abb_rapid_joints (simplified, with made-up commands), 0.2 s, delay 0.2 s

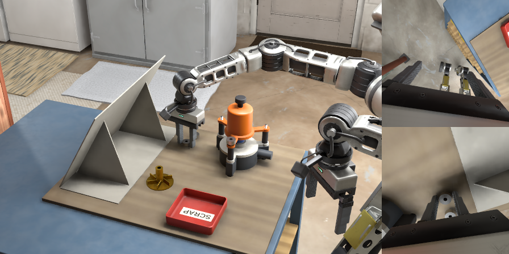R joints 97 50 -110 58 -79 80 -32, 538 -428 28, 0 0 -100, 62 -78 0, 36. L joints 128 44 -108 96 117 -97 49, 434 213 233, 0 0 -100, 0 -100 0, 110. Torso joints 349. Base. Camera 949 946 963, -25 -81 -52, -95 30 -1
T_ROB_R: MoveAbsJ [97.0,50.3,-109.6,58.2,-78.6,80.4,-32.3], v10, fine, tool0;
T_ROB_R: g_MoveTo 36.0;
T_ROB_L: MoveAbsJ [128.1,44.0,-108.2,95.6,117.5,-96.8,48.9], v10, fine, tool0;
T_ROB_L: g_MoveTo 110.0;
Set_torso [349.3];
Set_base [0.0,0.0,0.0];

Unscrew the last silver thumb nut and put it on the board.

T_ROB_R: MoveAbsJ [100.8,50.7,-108.9,59.6,-78.7,84.6,-28.3], v200, fine, tool0;
Set_base [-0.4,0.0,0.0];
